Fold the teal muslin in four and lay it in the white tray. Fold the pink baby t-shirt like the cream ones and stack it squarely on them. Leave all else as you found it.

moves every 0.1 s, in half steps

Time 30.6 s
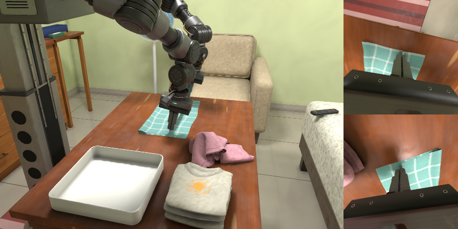C526 R502622468482598505405481526002e482516430 L522622548482598505595518474002e501515577

hold
hold
R502504499501500502500 L504504498501500502500
R504508498 L505508497
R507512496502500504500 L508512498500500504500
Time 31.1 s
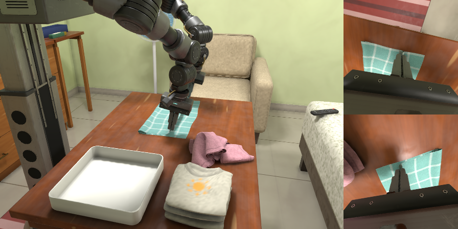C526 R502622468481598505405481526002e482516431 L523622548482598505595519474002e501515576

R510514497501500506500 L510514497501500506500
R512514496501500506500 L512516496503500505500
R512514496 L512516496502500504500
R509512495502500504500 L511512494502500504500
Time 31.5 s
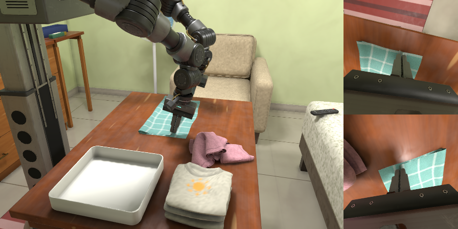C526 R504624467478597506406477526002e481518435 L525624547478597506594523474002e501519568

R505508497 L507508496
hold
L502504499
hold
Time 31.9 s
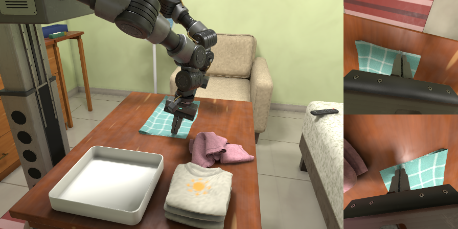C526 R505625467477597507406476526002e481519437 L526625546477597507594524474002e500519564

hold
R503504501500500500523 L501506502498500501523
R504504500498498501540 L499508503499500503540
R504504500498498501540 L501506502501500502540
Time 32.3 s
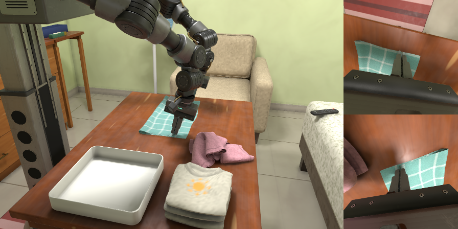C526 R506625467477597506406476525002e481519438 L526625546476597506593525474006e500520564

R503500501500500500540 L503504501500500500540
R504496498500500500534 L504496500500500500529
R505490497500500500500 L505490497
R508480498 L507480496
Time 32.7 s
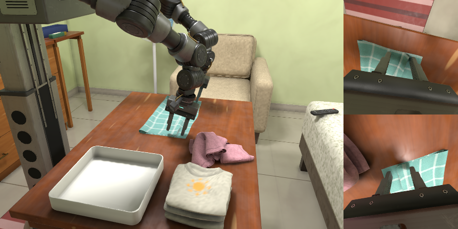C526 R506625467476597506406476525046e481519438 L526625546476597506593525474050e500519563

R510468497 L511470499499500498500
R508462498497500490500 L512462501496500488500
R506458499493500479500 L506458499493500479500
R503456501493500474500e511446440 L504454498493500474500
